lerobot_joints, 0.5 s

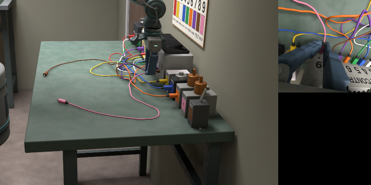R joints 17 49 75 5 56 -4, 675 -176 47, 2 7 -100, 27 96 7, 10. Torso joints 137. Base. Camera 4 -1450 520, 41 84 -36, 90 -43 4
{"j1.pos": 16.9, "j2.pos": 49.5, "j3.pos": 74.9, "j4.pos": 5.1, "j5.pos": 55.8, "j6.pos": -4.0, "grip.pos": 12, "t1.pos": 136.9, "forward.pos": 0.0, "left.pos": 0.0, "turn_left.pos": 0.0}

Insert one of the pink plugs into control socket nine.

{"j1.pos": 16.8, "j2.pos": 50.5, "j3.pos": 73.5, "j4.pos": 5.1, "j5.pos": 56.1, "j6.pos": -3.8, "grip.pos": 0, "t1.pos": 137.0, "forward.pos": 0.0, "left.pos": 0.0, "turn_left.pos": 0.0}
